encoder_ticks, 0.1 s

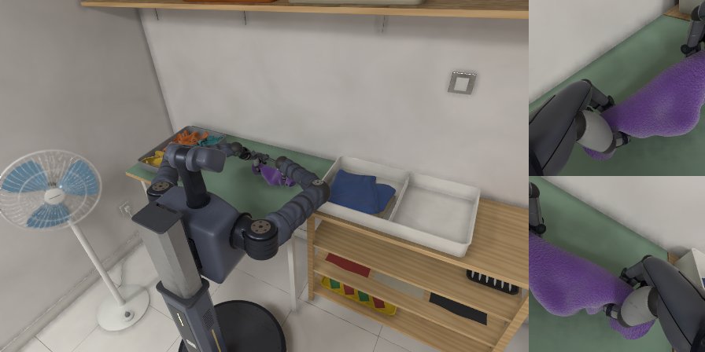R joints 84 11 -97 71 51 -54 78, 680 43 816, 6 21 -98, 100 1 7, 14, tips 18 31 125, 21 60 126, 3 60 125, -12 55 122, -27 56 109. L joints 82 43 -92 80 68 -41 43, 686 196 816, 4 -22 -98, -99 12 -7, 16, tips 15 -24 126, 21 -55 127, 4 -55 127, -13 -49 123, -28 -49 109. Torso joints 582. Base. Camera -499 -685 1880, 64 47 -60, 53 -84 -9
3008,2176,945,2859,2626,1431,2941,14,18,31,125,21,60,126,3,60,125,-12,55,122,-27,56,109,2977,2539,999,2962,2825,1581,2539,16,15,-24,126,21,-55,127,4,-55,127,-13,-49,123,-28,-49,109,582,0,0,2048

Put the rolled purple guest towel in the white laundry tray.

3019,2191,955,2863,2662,1449,2886,0,16,40,123,21,55,124,4,58,125,-12,53,121,-27,56,109,2989,2547,1005,2975,2833,1565,2537,1,15,-33,124,21,-49,125,4,-52,125,-13,-47,122,-28,-49,109,582,0,0,2048
